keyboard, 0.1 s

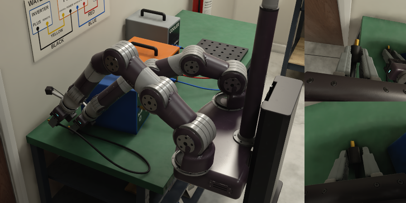R -324 1120 1465, -56 77 29, 47 2 88, 32. L -364 963 1299, -52 80 30, 49 -1 87, 21. Base. Camera 2019, 1 55 83, 100 -2 0

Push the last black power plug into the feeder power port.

R> a1 f2 L> x21
